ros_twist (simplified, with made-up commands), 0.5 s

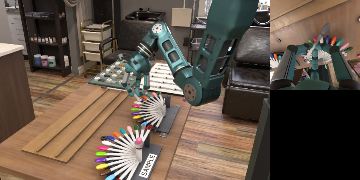R 357 -203 996, 8 2 -100, -85 -52 -8, 8, tips 0 -16 152, 9 5 150, -9 5 150. Base. Camera 208 641 1401, 16 -90 -42, -98 -18 0

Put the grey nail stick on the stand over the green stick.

twist: {linear: {x: -0.195, y: -0.073, z: 0.020}, angular: {x: 0.07, y: -0.06, z: -0.86}}
gripper: {position: 0.000}
thumb: {thumb_x: 0.000, thumb_y: 0.000, thumb_z: 0.000}
index: {index_x: 0.000, index_y: -0.002, index_z: 0.001}
middle: {middle_x: 0.000, middle_y: 0.000, middle_z: 0.000}
cmd_vel: {linear: {x: 0.000, y: 0.000}, angular: {z: 0.000}}
